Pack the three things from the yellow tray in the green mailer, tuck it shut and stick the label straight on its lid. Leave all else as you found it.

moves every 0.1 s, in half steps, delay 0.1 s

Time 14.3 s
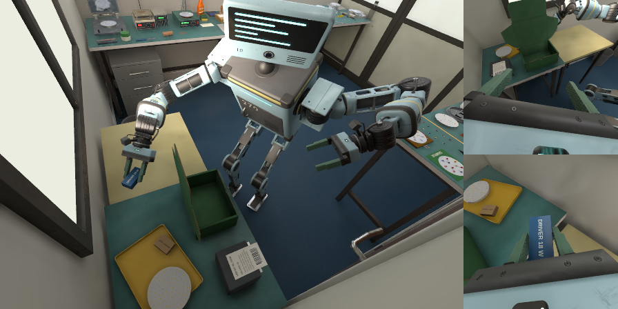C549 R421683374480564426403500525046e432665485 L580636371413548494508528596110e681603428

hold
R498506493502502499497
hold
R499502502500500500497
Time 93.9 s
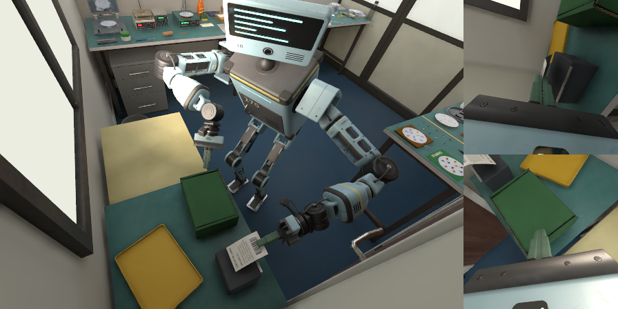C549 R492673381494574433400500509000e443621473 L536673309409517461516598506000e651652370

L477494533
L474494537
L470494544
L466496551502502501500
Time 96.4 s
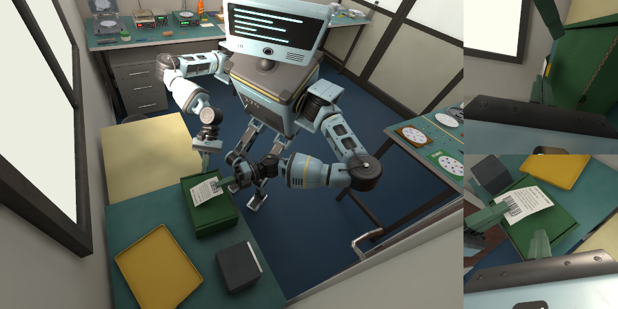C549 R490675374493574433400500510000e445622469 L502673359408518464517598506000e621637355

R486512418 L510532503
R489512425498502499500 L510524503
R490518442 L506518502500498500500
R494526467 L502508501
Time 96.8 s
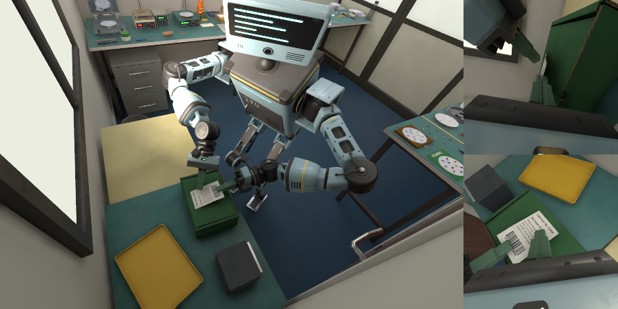C549 R488677357493575434401500511000e454626459 L503680360408518464516598506000e621641355

R499534489
R500532500499500502500
R499524502
R499524502
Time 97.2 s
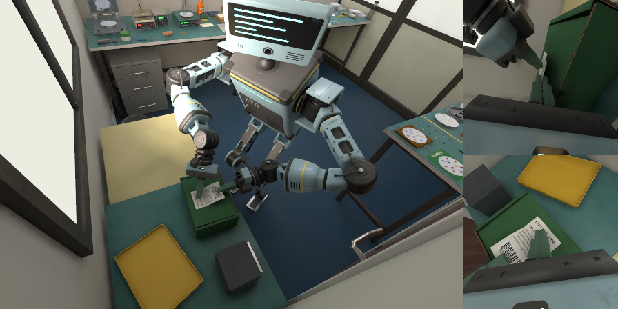C549 R487682352493574433401500511000e456630457 L504681360409517463516598506000e621641355

hold
hold
L500500500502502501511
L502498501
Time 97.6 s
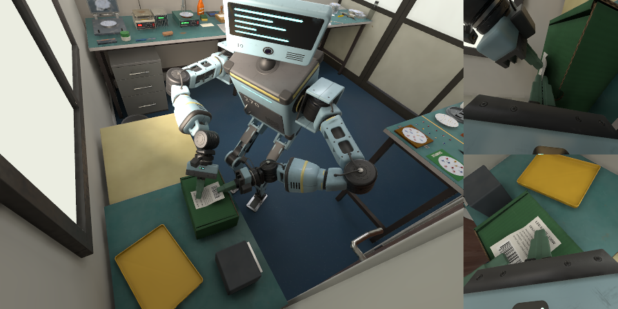C549 R487682353492573432401500511000e456630457 L504681360409518463517598506000e621641355

L510496503
L519496507500500500500
L529494509
L536490513500500500539
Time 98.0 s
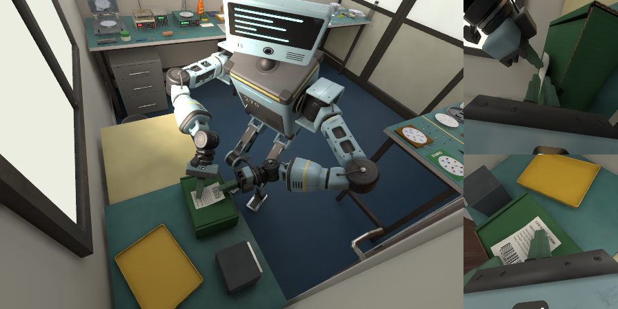C549 R487682353492573432401500511000e456630457 L506680361408518464516598506011e623641356

R499514502 L544484515
R501504502 L547478516
R515494506 L549468519
R532486512 L548464521
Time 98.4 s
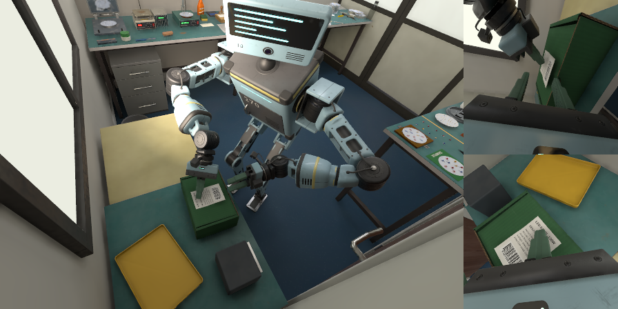C549 R487682353492573433401500511000e456630457 L515677364408518464516598507050e633640359

R541488517 L537472516
R537502516e507488496 L523484508
R522512510 L508494502
R507516504
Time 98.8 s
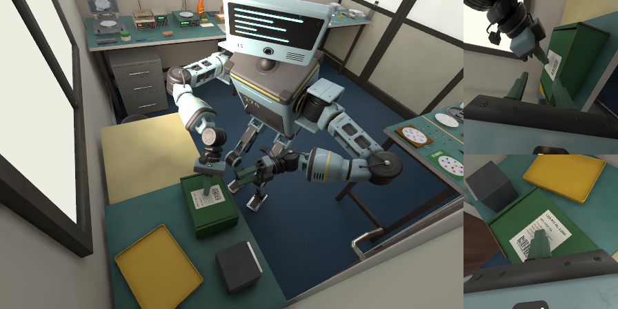C549 R495681356492574433401500511000e457628456 L523671367408518464516598507050e643638363

R502512501
hold
R504494501 L501500498
R514484504
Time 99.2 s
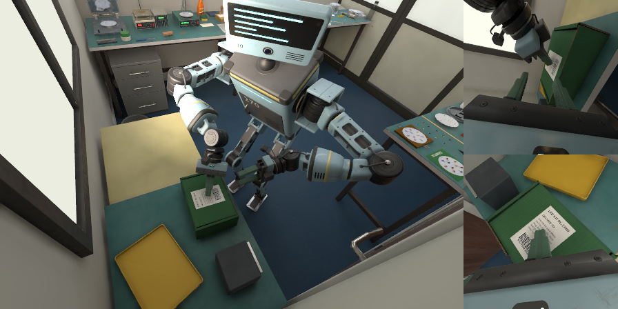C549 R496683356492574433401500511000e458628456 L523671367408518464516598507050e643638363

R534484513
R551496519
R540512514
R519520507
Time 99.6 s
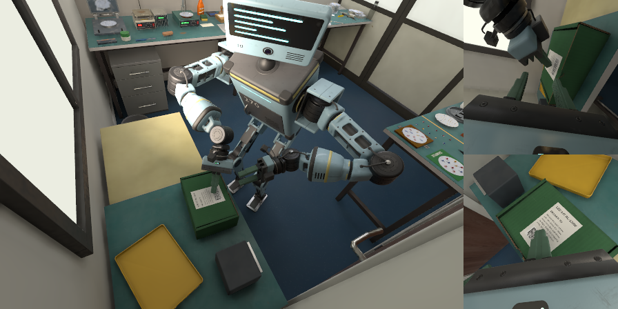C549 R502681359492574433401500511000e459627455 L523671367408518464516598507050e643638363

R503516503
R500504500500500500540
R499492502500500500540
R496478507500500500540
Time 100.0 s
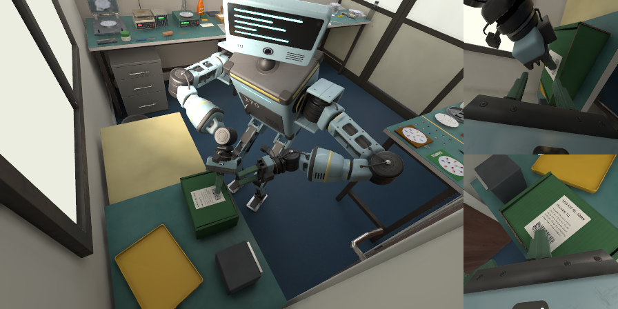C549 R505683359492574433401500511002e460628454 L523671367408518464516598507050e643638363

R485462527500500500534
R472454551e459462539
R463448569501500498500e449458555
R462446575e447460563
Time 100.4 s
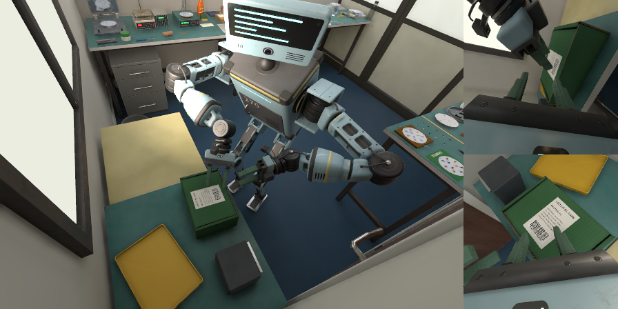C549 R502676365492574433401499511050e455623459 L523671367408518464516598507050e643638363

R463448571e453464562
R467456564
R475466547
R486480529
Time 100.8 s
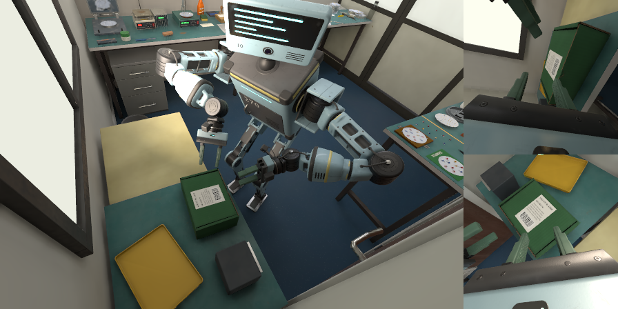C549 R494665381493574433401500511050e444616472 L523671367408517464516598507050e643638363

R493492513
hold
R500500500
hold
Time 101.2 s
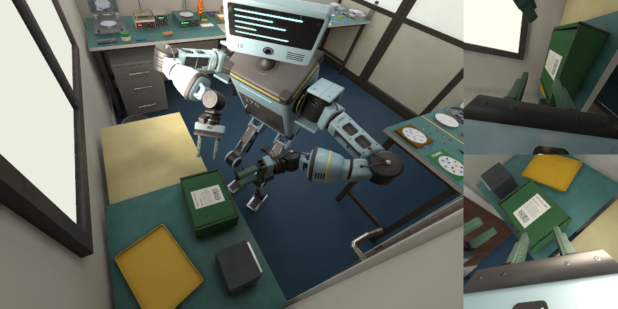C549 R492662385493574433401500511050e442614476 L523671367408518464516598507050e643638363

hold
hold
hold
hold
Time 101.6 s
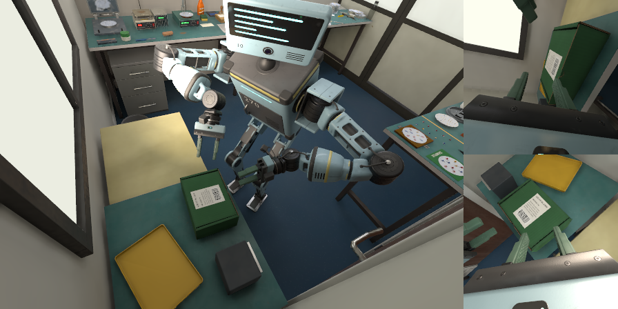C549 R492662385493574433401500511050e442614476 L523671367408518464516598507050e643638363

hold
hold
hold
hold
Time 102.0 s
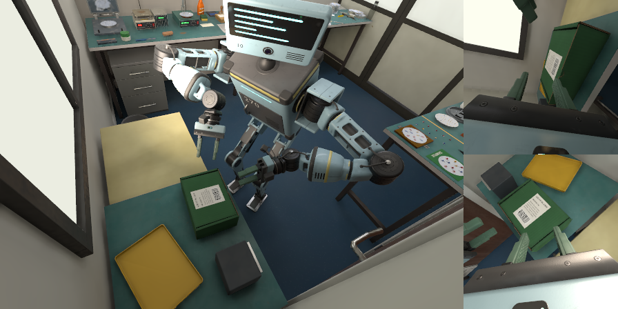C549 R492662385493574433401500511050e442614476 L523671367408518464516598507050e643638363

done
